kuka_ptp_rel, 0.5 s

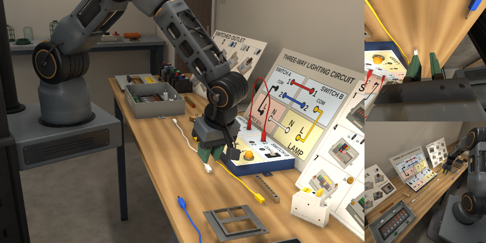R joints 64 42 96 13 60 25, 284 -372 88, 4 35 -94, -99 12 0, 23. Torso joints 564. Base. Camera -266 -1045 492, 54 77 -35, 82 -57 1

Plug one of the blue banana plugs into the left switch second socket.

PTP_REL {A1 15.75, A2 18.70, A3 -28.27, A4 4.23, A5 30.98, A6 -4.56}
